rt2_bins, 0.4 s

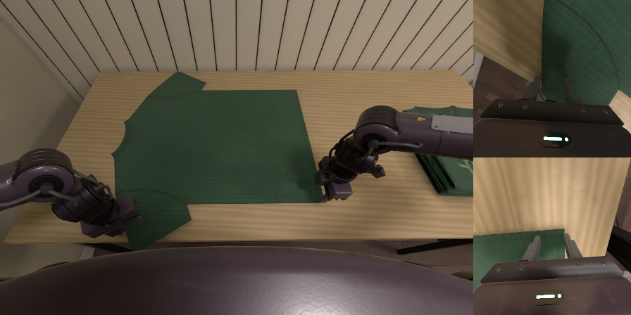R 357 -261 29, 0 0 -100, -100 -1 0, 46. L 257 301 27, 0 0 -100, 50 -86 0, 47. Base. Head 0 58. Camera 123 0 604, 53 0 -85, 0 -100 0

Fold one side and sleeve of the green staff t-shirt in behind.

0 129 128 123 129 128 128 148 129 129 122 128 128 128 146 128 128 128 128 128
